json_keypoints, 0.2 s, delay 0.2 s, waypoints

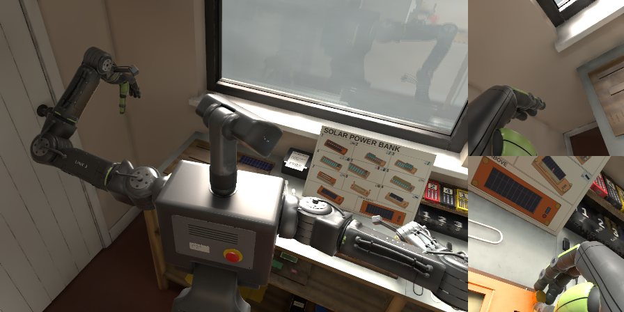R 279 -546 48, 2 -1 -100, 90 -43 2, 6, tips 14 38 124, 24 62 125, 6 55 124, -10 43 56, -22 42 51. L 399 444 396, 0 0 -100, -100 0 0, 96, tips 15 12 123, 21 -106 124, 4 -106 125, -13 -107 122, -28 -104 102. Base. Camera -556 -154 1006, 77 17 -62, 24 -97 3
{"right": {"points": [276.9, -545.5, 167.7, 267.5, -540.8, 47.5, 290.6, -551.9, 47.9], "thumb": [13.6, 37.9, 124.1], "index": [23.7, 62.1, 125.0], "middle": [5.5, 55.0, 124.1], "ring": [-9.9, 43.1, 55.9], "little": [-22.0, 42.0, 50.7]}, "left": {"points": [399.5, 444.0, 515.9, 341.5, 444.0, 395.9, 457.5, 444.1, 395.9], "thumb": [15.1, 12.0, 123.1], "index": [21.1, -105.6, 124.2], "middle": [4.0, -106.2, 125.3], "ring": [-12.5, -106.9, 121.5], "little": [-28.1, -104.4, 102.2]}, "base": [0.0, 0.0, 0.000]}

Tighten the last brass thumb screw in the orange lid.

{"right": {"points": [281.7, -542.5, 170.7, 278.0, -536.1, 50.5, 291.2, -551.2, 51.0], "thumb": [17.6, 47.9, 120.9], "index": [22.6, 58.8, 123.7], "middle": [5.6, 53.6, 123.4], "ring": [-10.1, 43.4, 55.8], "little": [-21.3, 41.2, 51.5]}, "left": {"points": [399.2, 444.6, 515.8, 341.1, 444.5, 395.9, 457.1, 444.5, 395.8]}, "base": [0.0, -0.4, 0.000]}
